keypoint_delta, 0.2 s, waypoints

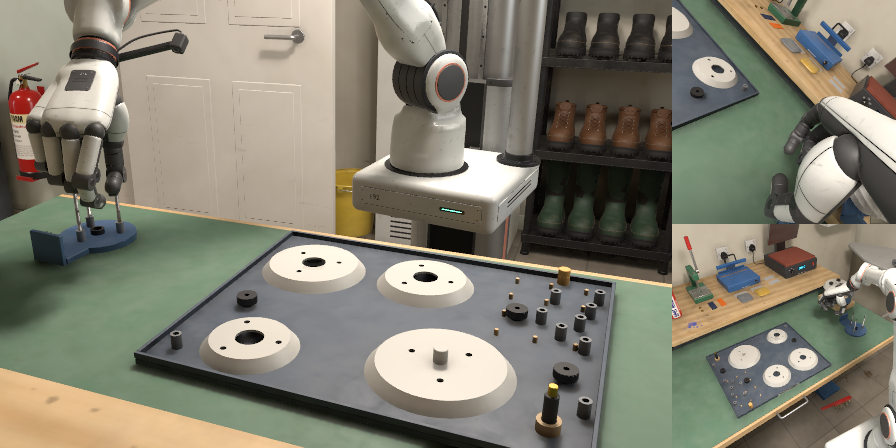R -319 327 916, 0 100 -2, -5 -2 -100, 19, tips 24 38 155, 24 95 157, 9 61 105, -14 57 94, -30 55 84. Base. Camera 1263, 0 36 93, 100 0 0

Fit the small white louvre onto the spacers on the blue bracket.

R537513461504500497489500499t501500500i500500500m500500500r500500500l500500500
